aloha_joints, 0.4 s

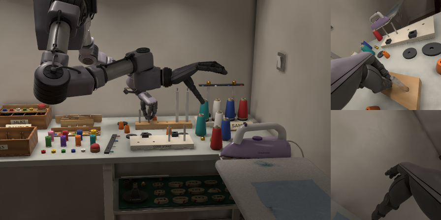R joints -15 57 134 154 44 -111, 506 -353 419, 80 -19 -57, 58 4 81, 96, tips 15 -12 123, 26 105 124, 5 106 125, -16 106 122, -40 102 103. L joints -5 46 66 95 -57 -85, 353 528 61, 5 -5 -100, -71 70 -7, 3, tips 15 -34 125, 21 -51 126, 5 -54 126, -11 -40 66, -27 -38 59. Torso joints 714. Base. Camera 213 -1674 704, 10 96 -26, 99 -10 1
[-0.086, 0.810, 1.149, 1.659, -0.993, -1.478, 0.03, 0.015, -0.034, 0.125, 0.021, -0.051, 0.126, 0.005, -0.054, 0.126, -0.011, -0.040, 0.066, -0.027, -0.038, 0.059, -0.259, 0.995, 2.341, 2.680, 0.770, -1.942, 1.00, 0.015, -0.012, 0.123, 0.026, 0.105, 0.124, 0.005, 0.106, 0.125, -0.016, 0.106, 0.122, -0.040, 0.102, 0.103, 0.714, 0.000, 0.000, 0.000]

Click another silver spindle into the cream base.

[-0.202, 0.917, 1.340, 1.714, -0.931, -1.346, 0.00, 0.016, -0.048, 0.120, 0.021, -0.044, 0.123, 0.005, -0.048, 0.121, -0.011, -0.040, 0.061, -0.027, -0.038, 0.056, -0.259, 0.996, 2.341, 2.680, 0.770, -1.942, 1.00, 0.015, -0.012, 0.123, 0.026, 0.105, 0.124, 0.005, 0.106, 0.125, -0.016, 0.106, 0.122, -0.040, 0.102, 0.103, 0.715, 0.000, 0.000, 0.000]
